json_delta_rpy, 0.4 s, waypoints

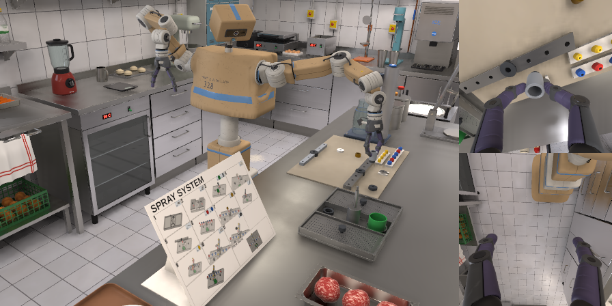R 288 -192 289, 0 0 -100, 0 100 0, 126, tips 0 -74 146, 0 74 147. L 40 777 97, 6 14 -99, -93 37 0, 24, tips 0 20 145, 0 -21 146. Base. Camera 1692 1141 774, -76 -51 -40, -56 83 1

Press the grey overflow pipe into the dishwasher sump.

{"right": {"position": {"x": 0.4, "y": 0.5, "z": 0.0}}, "left": {"position": {"x": 137.8, "y": -58.6, "z": 4.5}, "rotation": {"roll": -0.4, "pitch": -0.1, "yaw": -14.4}, "grip": 0.07, "thumb": {"thumb_x": 0.0, "thumb_y": -26.0, "thumb_z": -12.8}, "index": {"index_x": 0.0, "index_y": 38.4, "index_z": -21.0}}}
